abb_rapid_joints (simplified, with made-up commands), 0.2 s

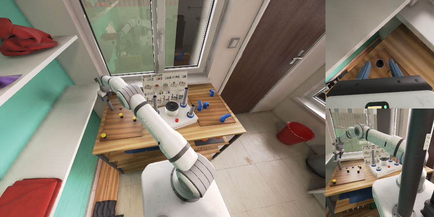R joints -32 66 44 10 46 -22, 750 465 163, 28 32 -91, 75 -66 0, 52. Torso joints 521. Base. Head -12 49. Camera 0 135 790, 65 -13 -75, -20 -98 0
MoveAbsJ [-32.1,66.2,44.0,9.6,46.4,-21.8], v10, fine, tool0;
g_MoveTo 52.3;
Set_torso [521.3];
Set_base [0.0,0.0,0.0];
Set_head [-11.5,48.8];

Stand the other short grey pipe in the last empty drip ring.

MoveAbsJ [-32.1,66.6,43.4,9.9,46.3,-21.9], v20, fine, tool0;
Set_base [0.2,0.0,0.0];
